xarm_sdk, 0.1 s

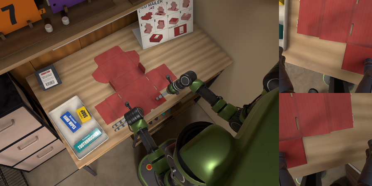R 435 -168 847, 26 -23 -94, -6 -97 23, 126, tips 0 -105 125, 12 102 129, -12 102 129. L 431 168 849, 25 24 -94, 8 -97 -23, 126, tips 0 103 127, 12 -102 129, -12 -102 129. Base. Camera 121 432 2094, 30 -31 -90, -59 -80 8
right.set_servo_cartesian([435.5, -167.9, 846.9, 166.5, -15.3, 0.3])
right.set_gripper_position(850)
right.move_thumb(0.0, -105.1, 124.8)
right.move_index(11.5, 101.9, 128.8)
right.move_middle(-11.5, 101.9, 128.8)
left.set_servo_cartesian([431.3, 168.1, 849.1, -166.5, -15.4, 1.2])
left.set_gripper_position(850)
left.move_thumb(0.0, 102.8, 126.8)
left.move_index(11.5, -101.9, 128.8)
left.move_middle(-11.5, -101.9, 128.8)
base.move(0.0, 0.0, 0.0)

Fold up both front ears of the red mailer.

right.set_servo_cartesian([434.5, -168.9, 852.6, 164.9, -15.1, 0.7])
right.move_thumb(0.0, -95.1, 130.8)
right.move_index(11.5, 91.9, 134.8)
right.move_middle(-11.5, 91.9, 134.8)
left.set_servo_cartesian([430.3, 169.9, 852.9, -164.8, -15.1, 0.7])
left.move_thumb(0.0, 93.8, 132.8)
left.move_index(11.5, -91.9, 134.8)
left.move_middle(-11.5, -91.9, 134.8)
